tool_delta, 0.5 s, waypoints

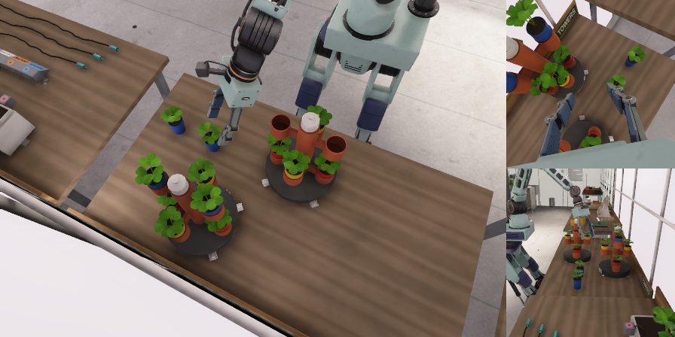R -118 696 433, -39 91 -15, -35 0 94, 75. Base. Camera 949, -4 91 41, 100 5 0

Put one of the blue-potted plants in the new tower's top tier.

R519589570518526471500 B500500500
